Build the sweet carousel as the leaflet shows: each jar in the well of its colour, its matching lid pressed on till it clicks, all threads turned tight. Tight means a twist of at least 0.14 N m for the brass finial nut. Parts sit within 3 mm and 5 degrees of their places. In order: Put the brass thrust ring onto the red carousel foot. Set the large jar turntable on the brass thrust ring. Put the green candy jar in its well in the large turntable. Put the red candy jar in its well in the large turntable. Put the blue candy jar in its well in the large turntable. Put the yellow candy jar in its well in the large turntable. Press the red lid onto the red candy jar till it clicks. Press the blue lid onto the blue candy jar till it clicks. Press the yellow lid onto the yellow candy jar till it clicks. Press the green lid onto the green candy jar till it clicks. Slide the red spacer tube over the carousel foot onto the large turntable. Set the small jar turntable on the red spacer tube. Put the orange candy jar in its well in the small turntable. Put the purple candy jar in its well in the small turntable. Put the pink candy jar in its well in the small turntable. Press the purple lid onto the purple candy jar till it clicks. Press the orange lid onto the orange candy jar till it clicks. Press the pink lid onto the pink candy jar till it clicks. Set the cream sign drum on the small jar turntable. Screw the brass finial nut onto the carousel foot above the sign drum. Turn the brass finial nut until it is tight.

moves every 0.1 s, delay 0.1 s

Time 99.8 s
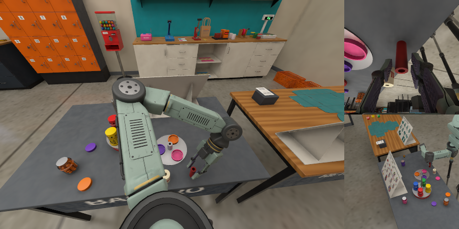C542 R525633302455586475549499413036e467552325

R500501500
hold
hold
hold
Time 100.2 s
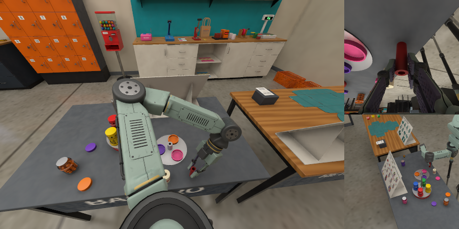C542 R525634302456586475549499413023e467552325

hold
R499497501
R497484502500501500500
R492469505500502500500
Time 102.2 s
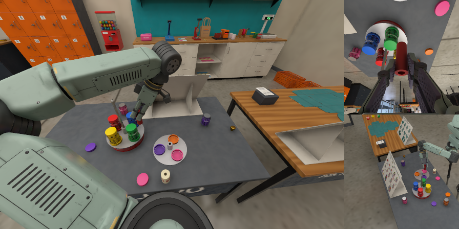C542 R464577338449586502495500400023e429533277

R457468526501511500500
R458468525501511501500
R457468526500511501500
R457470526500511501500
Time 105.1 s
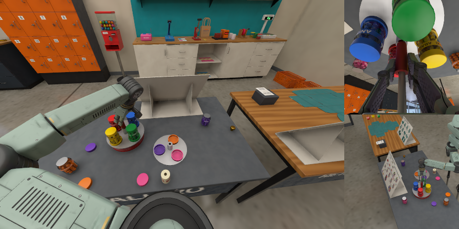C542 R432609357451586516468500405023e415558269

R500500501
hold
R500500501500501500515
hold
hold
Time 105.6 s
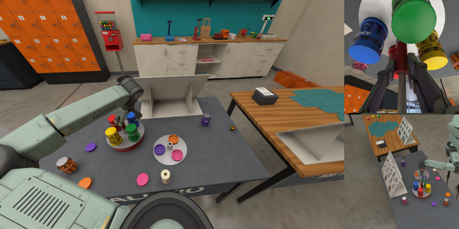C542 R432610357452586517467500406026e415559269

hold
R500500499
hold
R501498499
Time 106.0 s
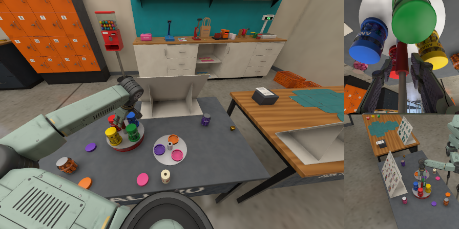C542 R432610357452586517467500406038e415559269

R507487498
R516476495500499500504
R528474491500498500500e509476506
R538482488500496500500e513470510
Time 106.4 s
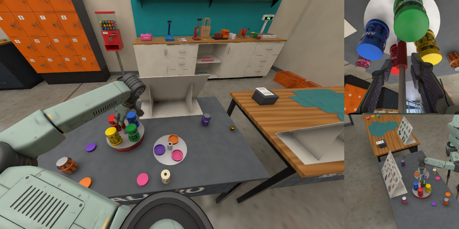C542 R437603355452586517468500405040e416556270

R545496487500495500500e514478518
R548508486500493500500
R550515486500493500500
R549517486500492500500
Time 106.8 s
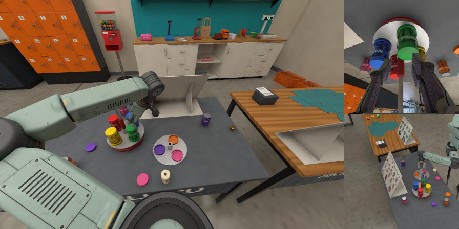C542 R455603350450586513475501403042e421547277

R550518486499492500500
R550519486499492499500
R549519486500493499500
R548520486500493499500
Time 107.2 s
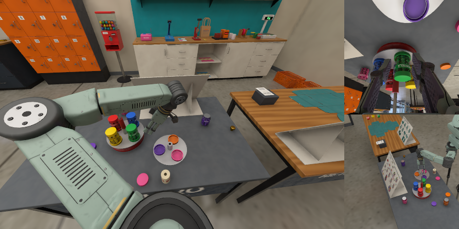C542 R476610344449586507486500401042e429547291

R547522486500493500500e533494535
R544524488499493500500e533494532
R534524490500494499500e527502526
R523524493500496499500
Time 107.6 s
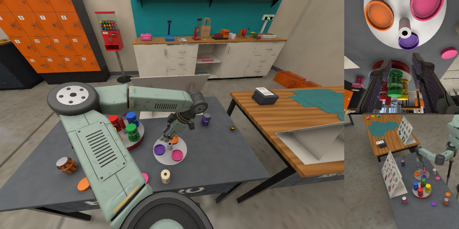C542 R495619339448585502496500400042e442546306

R511516497
R504506499
hold
hold
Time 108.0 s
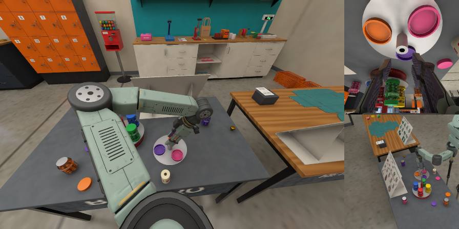C542 R499625337448586501498500400042e447549312

hold
hold
R500514500
R501528500
R501532500
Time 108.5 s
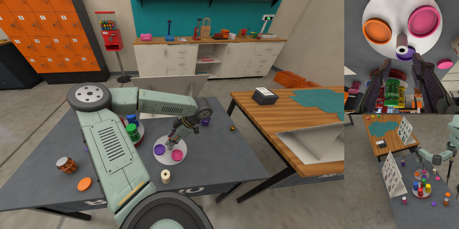C542 R499626338449586501498501400042e447550312

R501527500500500499460
R500516500500500499460
R500507500500500500460
R500501500500500500500
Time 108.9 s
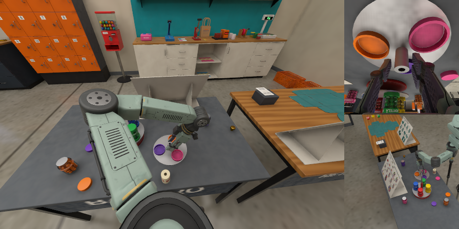C542 R499637337449586501498500400042e447556315

hold
hold
R500500500500500500463
hold
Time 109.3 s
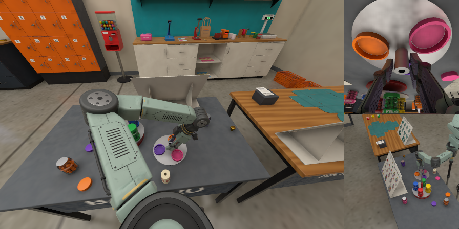C542 R499637337449586501498500400029e448556315

R500497501
R498483502
R495466504
R489453509500502500500
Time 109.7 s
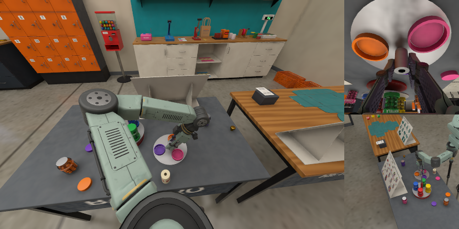C543 R499635337449586501498500400026e447554314

R484447513500503500500
R481446516500503501500
R479444518500503501500e490478478
R478447518500503501500
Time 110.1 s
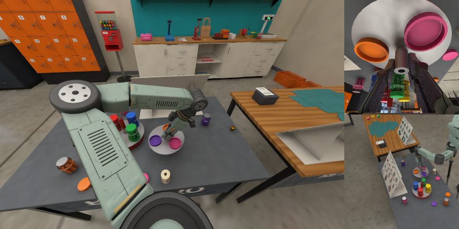C542 R493615342450586502495500400026e443544306

R478449518500503501500
R478450518500503501500
R477448519501504500500
R474447518501504500500
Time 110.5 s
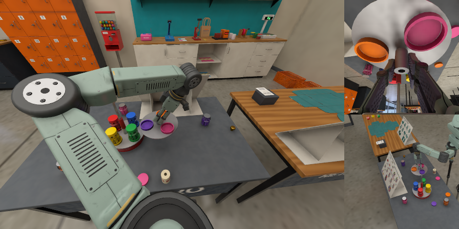C542 R484594350449586504490499400026e440536298

R473449517501504501500
R470451515500504501500
R466454513500505501500
R460457509501505501500
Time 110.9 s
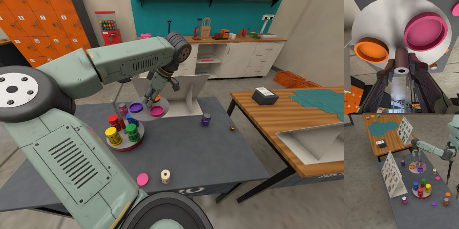C542 R473573357450586507485500401026e438531290

R456462505501506501500
R451469501500506501500
R447477497500506500500
R445488494500506500500
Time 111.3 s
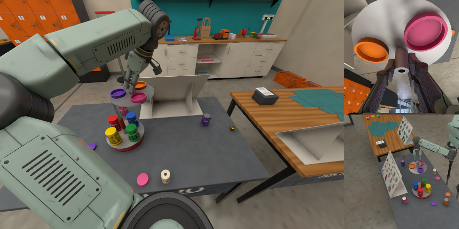C542 R455558359451586512476500403026e434528281

R447500493500506501500
R462515495500505501500
R478525497
R493519499
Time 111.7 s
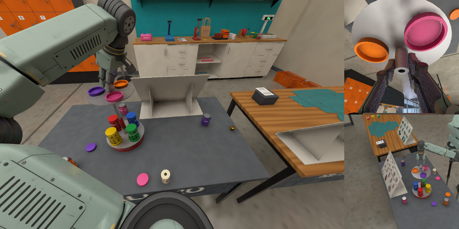C542 R434557357452586516469500405026e426532270

R499507500
hold
hold
hold
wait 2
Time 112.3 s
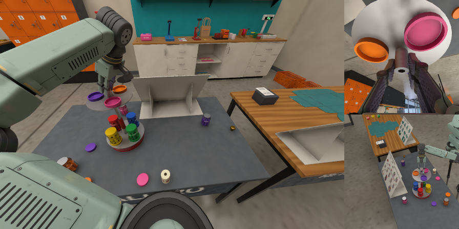C542 R432562357452586516468500405026e424535269

R500499499
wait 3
R502502499501501501500
R503506499501501502500e497505500
R502510499
R501512500
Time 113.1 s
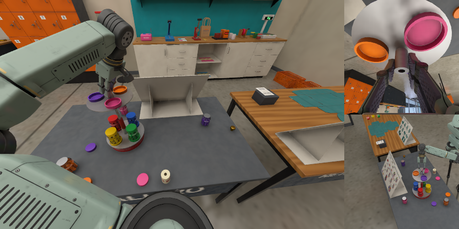C542 R433564356451585517467500405026e424536268

R501512499
R501510499
R501506500
R500502500
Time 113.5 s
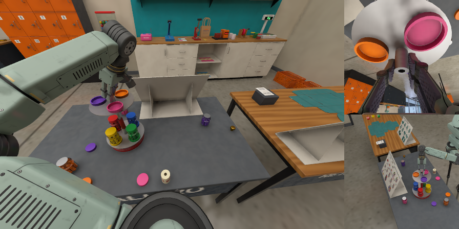C542 R433569356450585517467500405026e422538268

hold
hold
R501512500
R501527500
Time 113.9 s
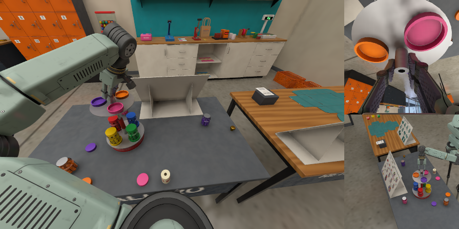C542 R433570356450585517467500406026e422539268

R501541500
R501544500
R501540499
R501533499
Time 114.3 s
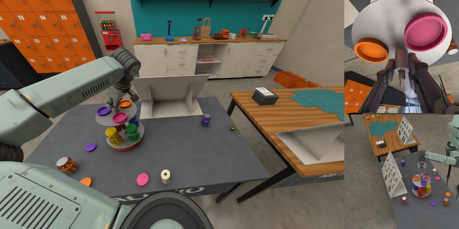C542 R433586356450585517467500406026e419544268

R501524500
R501515500
R501506500
hold
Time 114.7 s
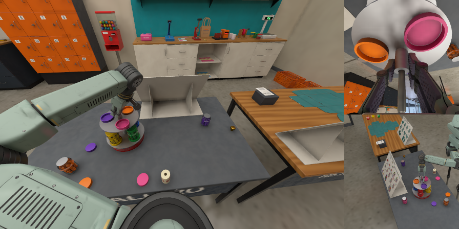C542 R433596356450585517467500406026e418549268

R501499500
hold
R501500500500500500514
hold
hold
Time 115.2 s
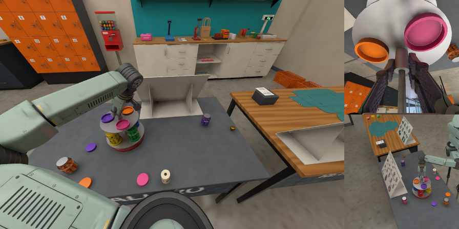C542 R434596356450585517467500406029e418549268

hold
R501497499
R507486497
R515473493500499500530e504490501
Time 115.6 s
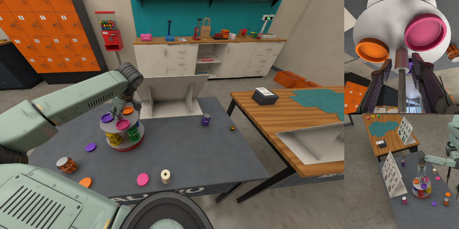C542 R434595356450585517467500406040e418549268

R518466483500498498500
R514469472499497496500
R500486461498495494500
R488504453497494492500
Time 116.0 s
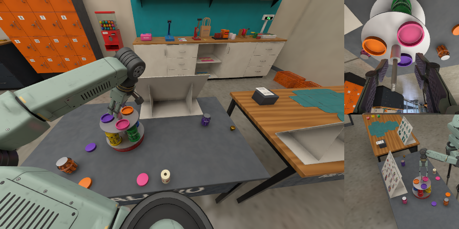C542 R440583348453587516470501405058e419544266

R475517453497493490500e491506447
R467521457497492490500e493507445
R461522464497492490500
R457523470497492489500e497514458
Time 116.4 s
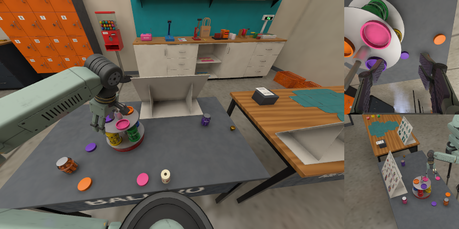C542 R429589330463592508480501402070e415547246

R453523474498492489500e501509461
R453520476498492490500e501510468
R452521479499492490500
R451522482499492490500
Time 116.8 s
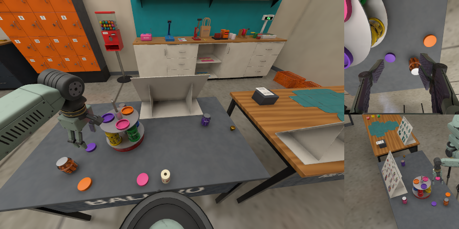C542 R411598319477597502491500400070e415552230

R450523482499492490500
R452522482499493491500
R452524483500493491500
R456526485500493492500
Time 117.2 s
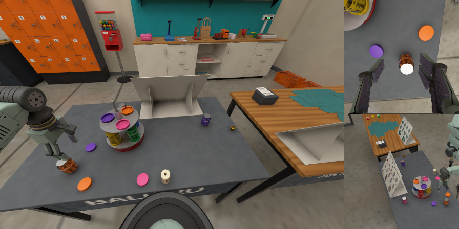C542 R391607312492600499502500400070e413561225

R465527488500495494500
R477526492500497496500
R488516496
R496506499500499500500
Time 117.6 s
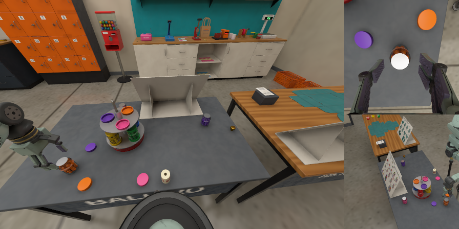C542 R378618307501600499508499400070e412568225

hold
hold
R498509503501500501500
R497518504
